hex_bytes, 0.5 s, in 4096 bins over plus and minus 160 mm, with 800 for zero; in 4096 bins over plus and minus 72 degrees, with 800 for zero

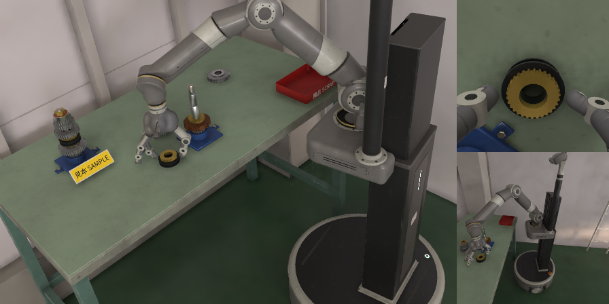R -322 1059 1393, 0 100 0, -100 0 7, 73, tips 0 -49 175, 30 97 175, 0 47 178, -30 97 176. Base. Camera 1094, -7 61 79, 99 11 0

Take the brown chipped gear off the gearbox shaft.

6186A65397EC6E57C94D780077280080090A74E80089F800800905745800800800
